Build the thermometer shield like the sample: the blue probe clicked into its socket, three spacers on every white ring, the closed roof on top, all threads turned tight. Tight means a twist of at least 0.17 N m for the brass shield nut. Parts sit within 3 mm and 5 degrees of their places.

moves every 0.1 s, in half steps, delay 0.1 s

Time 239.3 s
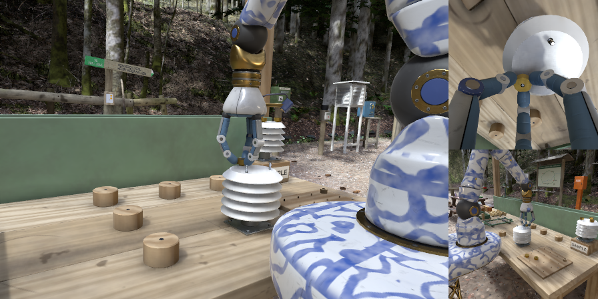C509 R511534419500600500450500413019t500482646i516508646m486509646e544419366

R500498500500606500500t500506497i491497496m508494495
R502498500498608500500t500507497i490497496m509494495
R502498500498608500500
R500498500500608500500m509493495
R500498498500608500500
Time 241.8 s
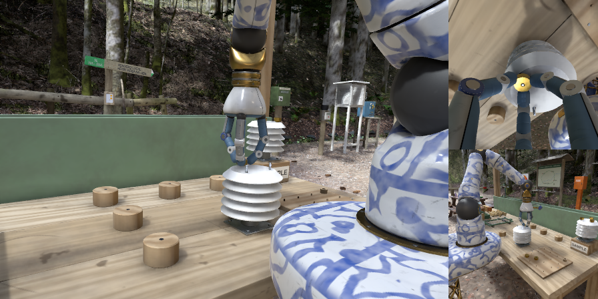C509 R511534419500600500571500430018t500482646i513511646m486509646e517428351

Rt500504498i496496498m505495497
Rt500503498i497497498m504496498
R500498502502496500500t500501499i499499499m501499499
R500498502502492500500t500499500i500501500m500500499
R500498500500486500500i501501500m499500499
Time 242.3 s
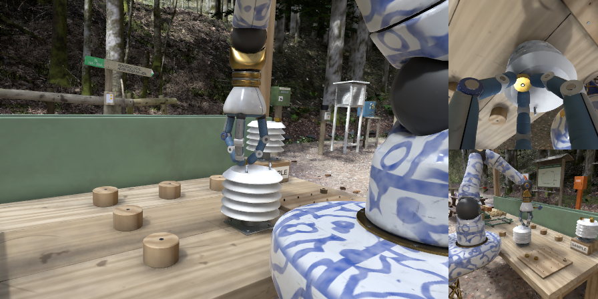C509 R511534419500600500572500431020t500481646i514511646m485509647e517428351

R500500500498472500500t500498500i502500500m499500500
R500500500500444500500t500497500i502501500m498501500
R500500500500418500500i502501500
R500498500500404500500t500499500
R500498500500402500500i502500500m498501500
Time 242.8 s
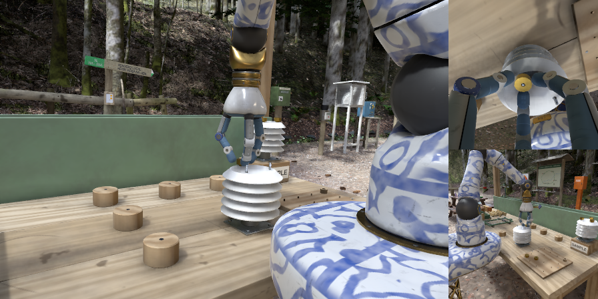C509 R511534419500600500597500474026t500478646i516513647m483510646e522425353

R500500500500402500500i503499500m498501500
R500500500500404498500
R500500500500402498500i502499500
R500500500500402500500
R502500500498402500500t500499500
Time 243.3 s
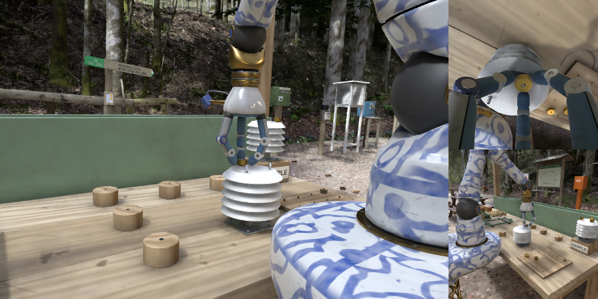C509 R511534419500600500578500562028t500478646i519512647m481511646e531422358

R500498500498402500500
R500498500500404500500
R500500500500410500500
R500500500500444500500
R500500500500480500500
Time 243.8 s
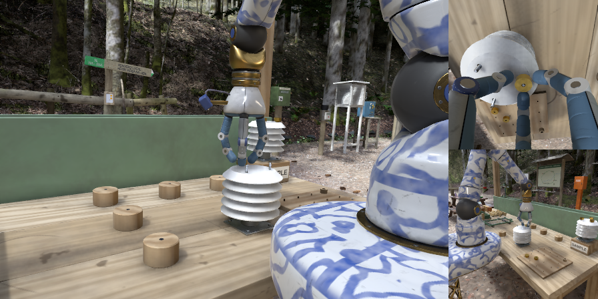C509 R511534419500600500503500600029t500477646i519512647m481511646e536420362

hold
hold
Rt500502500i498498500m502499500
Rt500504500i496497500m504497500
hold
Rt500504500i496498500m504497500
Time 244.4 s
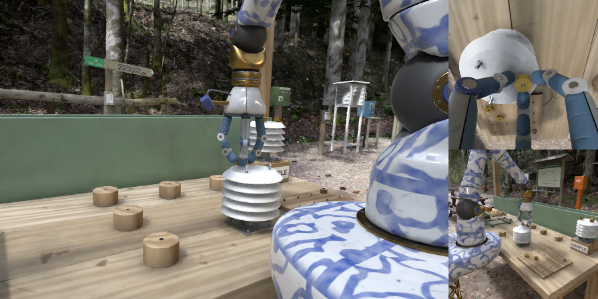C509 R511534419500600500499500600024t500480646i517510647m483510647e537420362

Rt500504500i499500500m501500500
Rt500504501m500500499
Rt500501499i496498498m504498498
Rt500503497i491495496m508495496
R500500500500508500500t500506496i488493494m512493495e492502496
R500500500500544500500i489494495m511494495e488504492
R500498498500582500500i490495495
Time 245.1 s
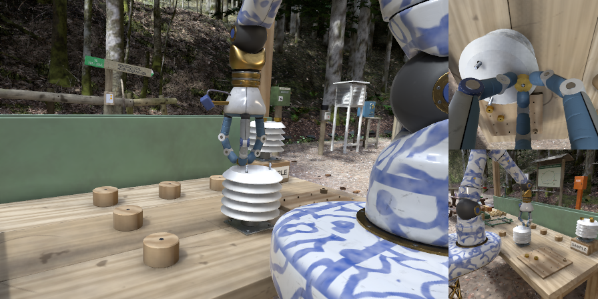C509 R511534419500600500502500600019t500483646i515508646m485509646e536420361

R500498498500598500500m509494495
R500498500500600500500
R500498500500602500500m509493495
R500498500500602500500e474508482
R500498498502602500500
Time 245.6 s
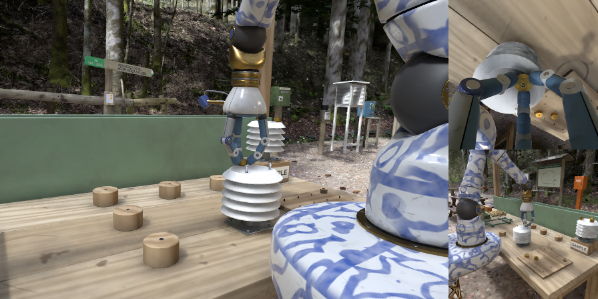C509 R511534419500600500578500563019t500483646i516508646m486509646e532422359

R500498498502602500500
R500498500500602502500
R500498500500602502500i488496495m508493496
R500498500500602500500e460518476
R500498500500594500500
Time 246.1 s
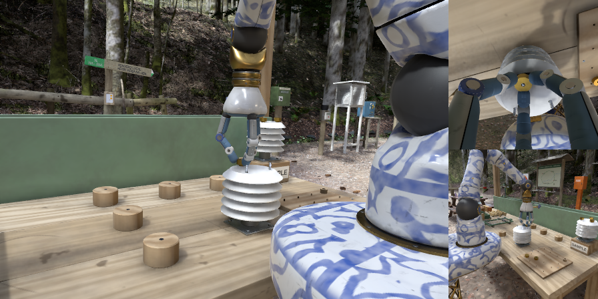C509 R511534419500600500596500471018t500483646i516508646m486509646e524425354

R500498500500558500500i490497495m506490495
R500500500500520500500
Rt500507497i488500495
hold
Rt500505498i492499497m505493497
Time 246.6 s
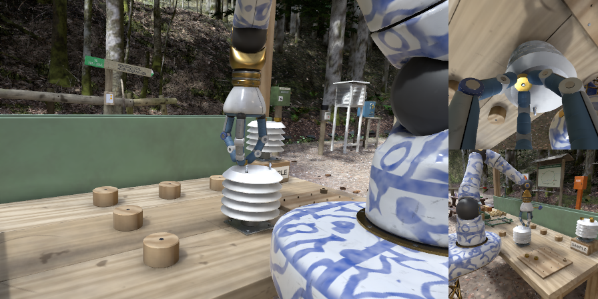C509 R511534419500600500573500432018t500483646i516506646m486509646e518428351

Rt500502499i497500499m502498499
Rt500499500i501500500m500501500
Rt500498500i501501500m499501500
Rt500498500i501501500m498501500
Rt500498500i501502500m498501500
Rt500495500i505504500m494503500
Rt500495500i504505500m494502500
hold
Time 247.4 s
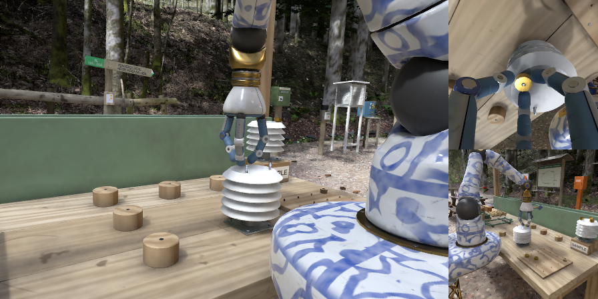C509 R511534419500600500573500432029t500477646i520509647m482512646e518428351

hold
R502494500t500499500i501502500
R502470500500498500500m499500500
R506450500500492500500i500501500
R522454500500466500500
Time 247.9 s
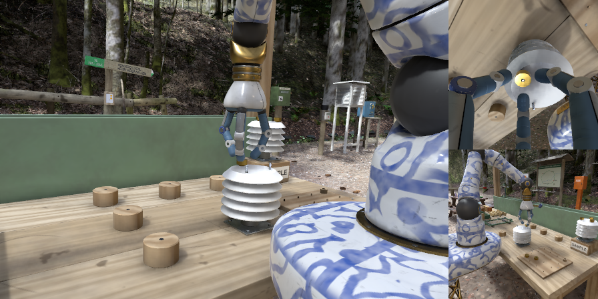C509 R511530419500600500574500433035t500474646i523513647m478513646e520427350

R538470502500438498500
R546488501500426498500
R548502499500424500500
R548506497500422500500
R548506499500424498500
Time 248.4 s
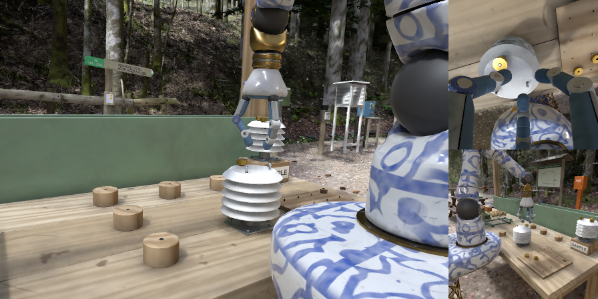C509 R522525419499600500599501487036t500474646i523513647m478513646e536419352

R546506499500424498500
R546506499500422498500
R546510499500422498500
R544514500500424500500
R540518500500424498500
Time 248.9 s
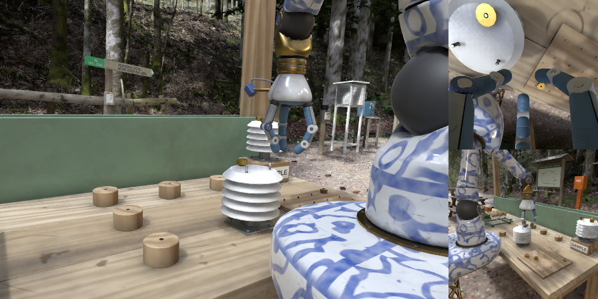C509 R534527419500600500582500557036t500474646i522513647m478513646e549416355

R538522500500424498500
R536528500498422498500
R534530502500422500500
R532534500500424500500
R532534500500424498500
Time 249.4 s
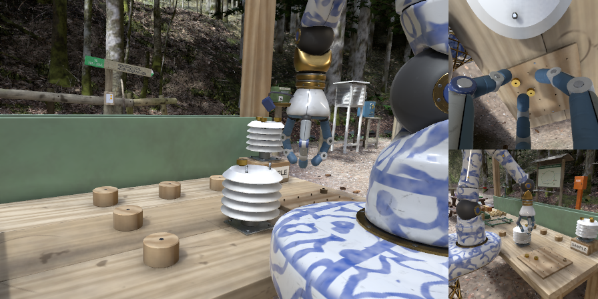C509 R544535419500600500523500597036t500474646i522513647m478513646e550416359

R532536500500422498500
R532536500500422500500
R532534500500422500500
R532534500500422500500
R532534500500424500500e496510536
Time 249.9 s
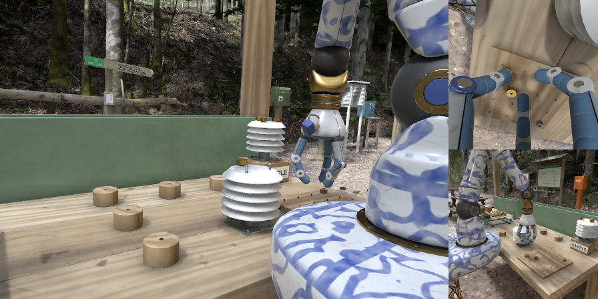C509 R553544419500600500452500588036t500474646i522513647m478513646e548418367

R532536500500422498500
R532534500500422498500
R530532500500426500500
R526526500500442500500
R518518500500458500500
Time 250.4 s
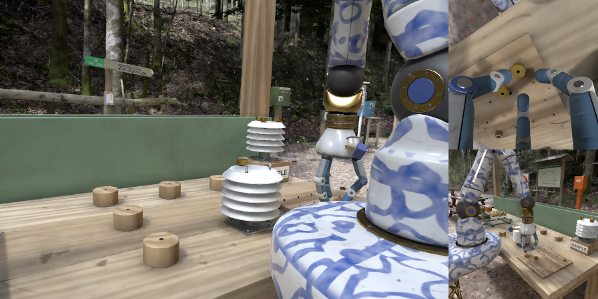C509 R562554419500600500406500535036t500474646i522513647m478513646e550421377

R508510498500476500500
hold
hold
hold
hold
R500512500
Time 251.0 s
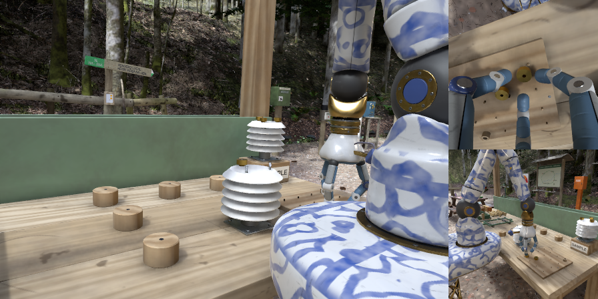C509 R563556418500600500402500521036t500474646i522513647m478513646e552422380

R500526498
R500528498
R500522498
R500512500
hold
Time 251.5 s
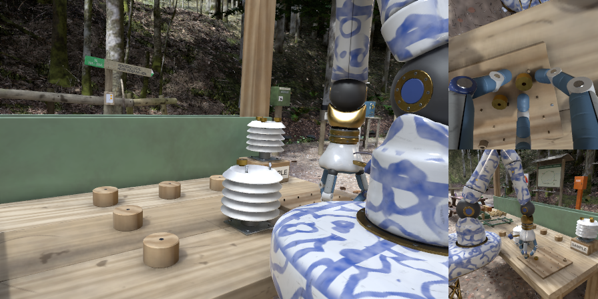C509 R563561418500600500402500521036t500474646i522513647m478513646e552425386

R500500500
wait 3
Rt500504500i496497500m504498500
hold
Ri496497500m504498500
Rt500504501i495498500m504497500
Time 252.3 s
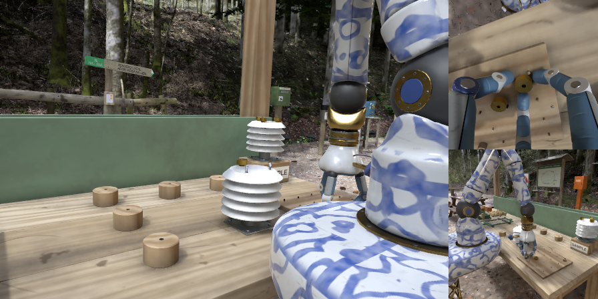C509 R563562418500600500402500521028t500478646i519511647m481511647e553425386

Ri495498500m504497500
Rt500504500i495498500m504497500
Rt500506500i495497500m505498500
Rt500502499i499499499m501500499
Rt500504498i494496497m507497497
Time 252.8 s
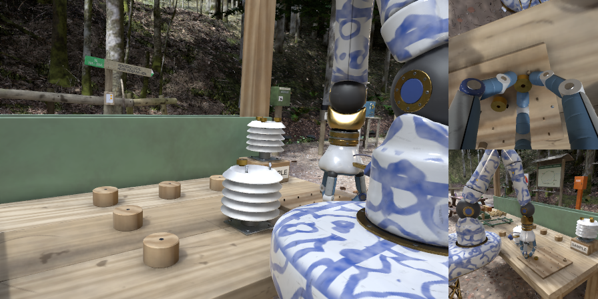C509 R563562418500600500402500521020t500482647i515509648m484509647e553425386

Rt500508495i488493493m512493493
Rt500511495i485492492m515492492
Rm514492492
R498486500
R496462500500496500500
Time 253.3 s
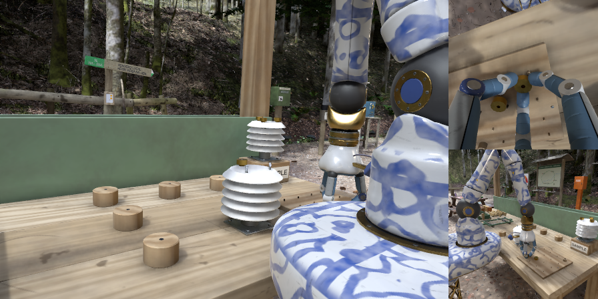C509 R563561418500600500402500521018t500483646i514508646m485508646e553425386

R484444496500478500500
R462432490500454500500
R446430485500436500500
R442430483500430500500
R440430483498430500500
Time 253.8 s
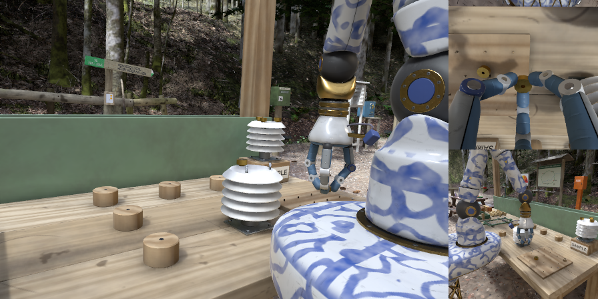C509 R554545416500600501401500484018t500483646i514508646m485508646e554418369

R438432483498430500500
R436438481500430500500
R432448481500430500500
R424462479498428500500i485494492
R416478477498430500500
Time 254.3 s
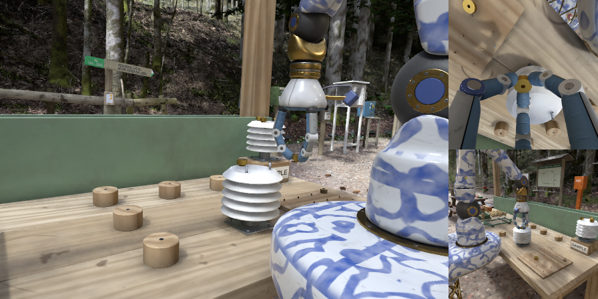C509 R537528411501600501433501426018t500483646i514508646m485508646e562414353

R412486475498432502500
R414490475498432502500
R426494479500440502500
R444496485500456502500
R466496490498474502500
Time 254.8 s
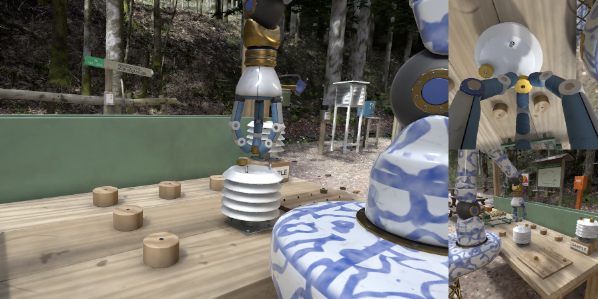C509 R515525404501600501488501401018t500483646i514508646m484508646e557415354

R484498496498488502500
hold
hold
hold
hold
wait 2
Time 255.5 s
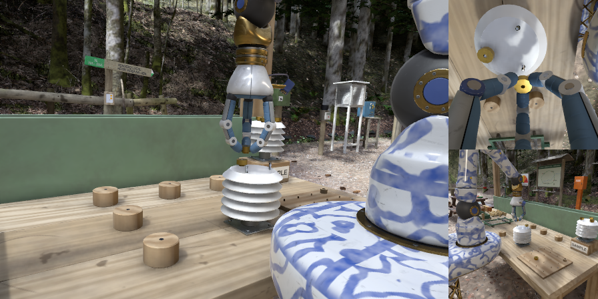C509 R511525404500600500497500400018t500483646i514508646m484508646e556415355

R504514502
R508530504
R506528504
R502518502
R502516498
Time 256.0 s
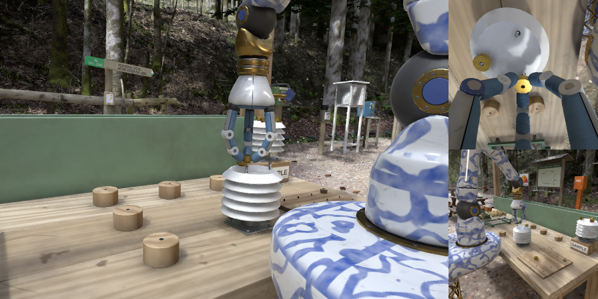C509 R513530404500600499497499400018t500483646i514508646m484508646e553415357

R500514500
R500508500
hold
hold
R500504500
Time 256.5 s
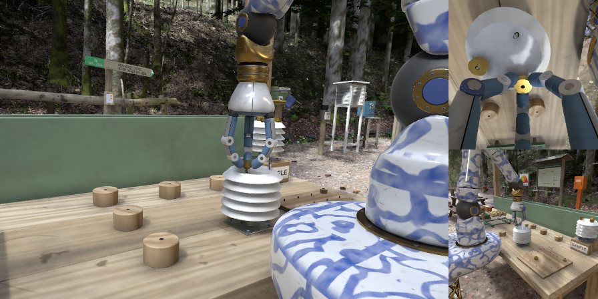C509 R513532404500600500496499400018t500483646i513508646m484508646e552416358

R500510500502502500500
R500508500502504500500
R500502500500514500500
R500500500500550500500t500509496i487494493m515493492
R500500500500586500500
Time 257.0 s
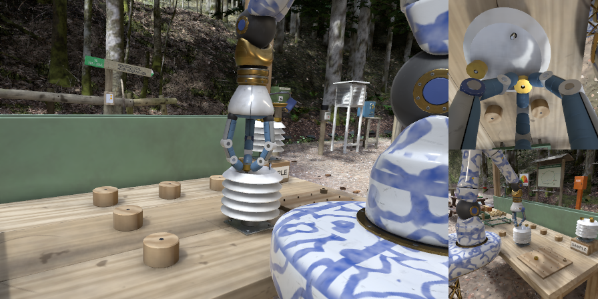C509 R512534404500600500486500401017t500484646i514508646m484508646e551416358

R502500500500604500500
R502500502498608500500
R500500502498608500500
R500500500500608500500
R502500500500610500500
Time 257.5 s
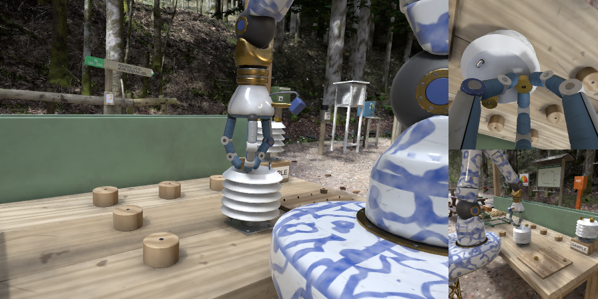C509 R512534404500600500410500456018t500484646i514509646m485509646e551416358

R502500502500608500500
R502500502500608500500
R502500502500608500500i484495492m514490492
R502500502500608500500
R502500502500608500500
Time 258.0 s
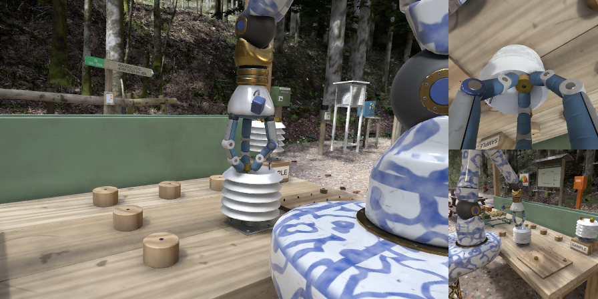C509 R512534404500600500416500554018t500484646i515509646m486510646e550416358

R502500502500606500500
R502500502500608500500e492502494
R502500502500608500500
R504500502500608500500
R504500502500608500500
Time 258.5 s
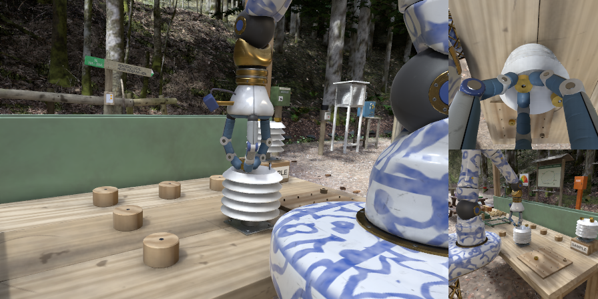C509 R512534404500600500502500600018t500483646i515508646m486509646e549416357

R504500502500610500500
R504500502500608500500
R504498502500608500500
R504498500500608500500
R504500500500608500500
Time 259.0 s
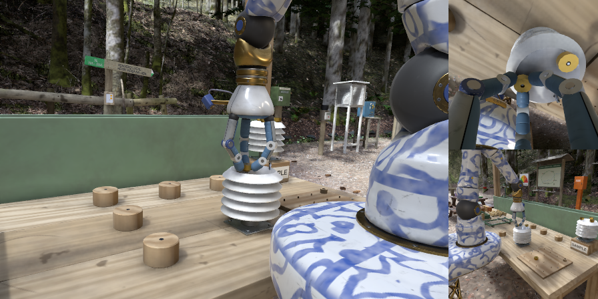C509 R512534404500600500587500550018t500482647i515508646m485508646e548416356

R502500500500608500500
R502498500500608500500i484497493m513493493
R502498500500608500500
R502500500500600500500
R502500500500564498500
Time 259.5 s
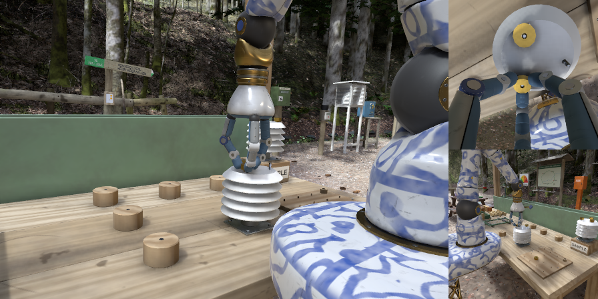C509 R512534404500600500588500453018t500483646i513508646m484507646e548416356

hold
hold
hold
R502498500500496500500t500505498i493498497m508497497
R502498500500492500500t500501500i499500500m501500500
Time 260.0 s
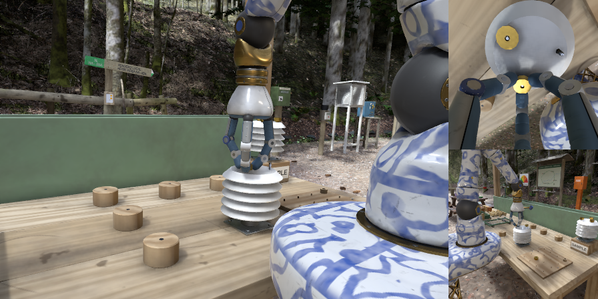C509 R512534404500600500578500437018t500483646i513509646m484507646e547416355

R502500500500484500500t500499500i501500500m499500500
R500500500500472500500t500499500i501501500m499501500
R498500498500440500500t500498499i502501499m499501499
R498500498500408500500t500498499i503502499m499502499
R498500498500396500500t500498500i503501500m498502500
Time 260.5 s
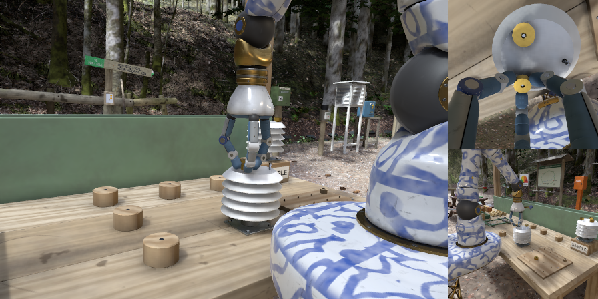C509 R512534404500600500595500469023t500480647i515510646m482508646e548416356

R498500500500394500500m499501500
R500498500500392500500t500499500
R500498500500394500500i501501500
R500500500500394500500i502501500m500501500
R500500500500394500500
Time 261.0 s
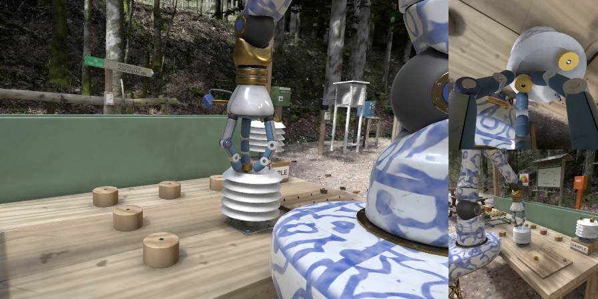C509 R512534404500600500577500564027t500478646i518511646m480509646e549416356

R500500500500392500500m500502500
R500500500500392500500
R500500500500394500500
R500500500500396498500
R500500500500392498500
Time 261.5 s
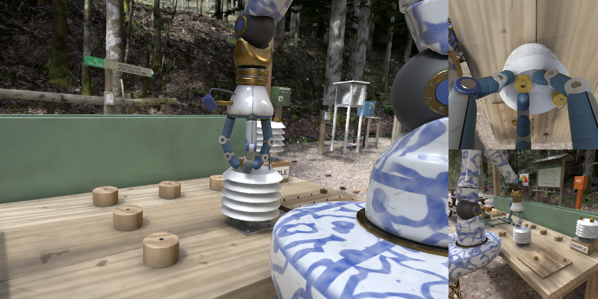C509 R512534404500600500487500599029t500478646i519512646m481511646e550416357

R500500500500394500500
R502500500500394500500
R502500500500392500500
R500500500500394500500
R500500500500392498500
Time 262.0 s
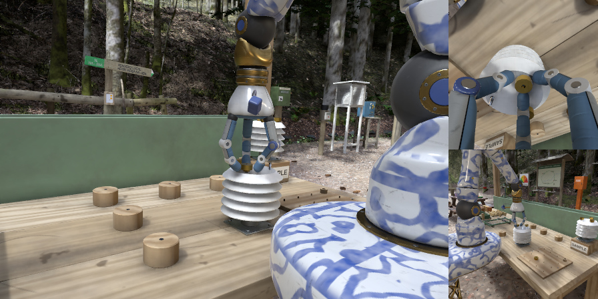C509 R512534404500600500409500541029t500478646i519512646m481511646e550416358

R500498500500392498500
R500498500500394500500
R500500500500394500500
R500500500500394500500
R500500500500394500500e494500498
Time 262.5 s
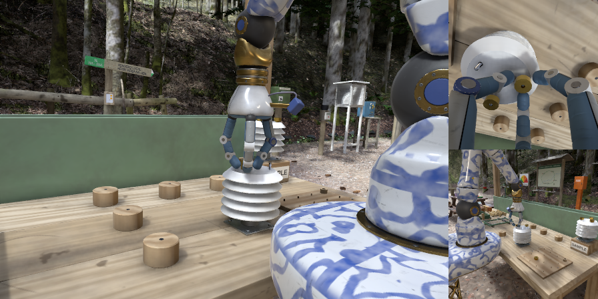C509 R512534404500600500417500445029t500478646i519512646m481511646e551416358

R500500500500392500500
R498500500500392500500
R500500502500394500500
R500500500502394500500
R500498500502402500500
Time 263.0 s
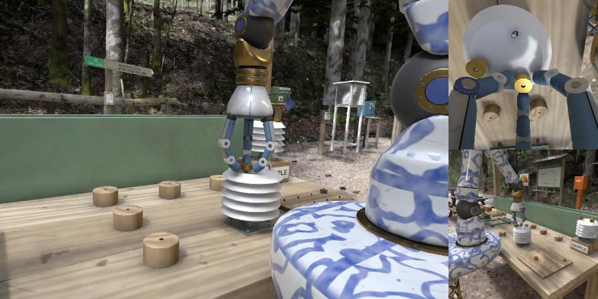C509 R512534404500600500503500400029t500478646i519512646m481511646e550416359

R500498500500438500500
R500500500
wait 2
Rt500502500i499499500m502499500
Rt500504500i497498500m503498500
Rt500504500m503498500
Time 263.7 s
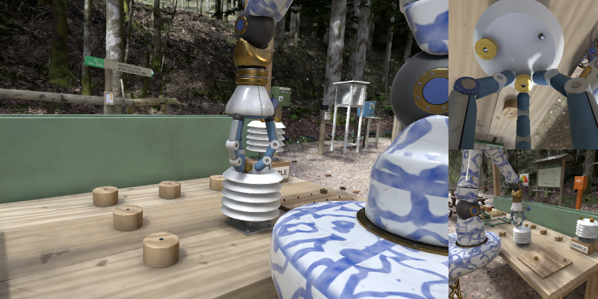C509 R512534404500600500540500408028t500478646i519512646m481511646e551416359

Rt500504500i497498500m504498500
Rt500504500i497498500m504498500
Rt500499500i497498500m504498500
Rt500502499i498498499m502498499
Rt500507497i493495496m507496496
Rt500511495i488493493m512493493
Rt500511495i488493493m513493493
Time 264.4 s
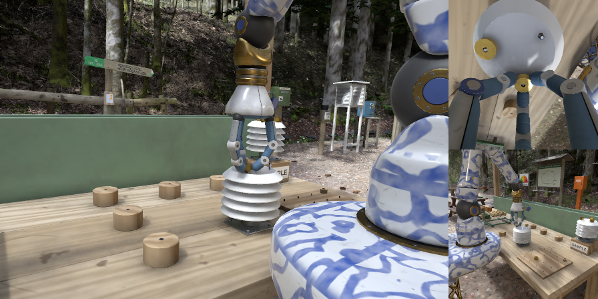C509 R512534404500600500539500408019t500483646i515509646m485508646e551416359

R502500500500506500500
R502498500500546500500
R502498500500588500500
R502498500500606500500
R502498500500608500500
